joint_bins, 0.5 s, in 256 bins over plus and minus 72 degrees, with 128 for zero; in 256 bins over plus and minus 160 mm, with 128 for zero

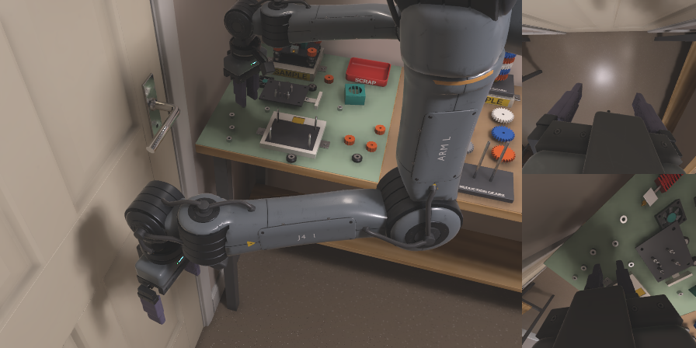R joints 11 -3 -13 74 9 -86 21, 487 -145 59, 0 0 -100, -29 -96 0, 27. L joints -10 -6 31 101 -27 -90 -4, 330 380 69, 0 0 -100, 0 -100 0, 94. Torso joints 786. Base. Camera -23 729 852, 33 -61 -72, -88 -47 0

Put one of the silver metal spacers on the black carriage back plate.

131 128 132 122 126 131 126 74 128 128 128 128 128 128 128 255 128 128 128 128
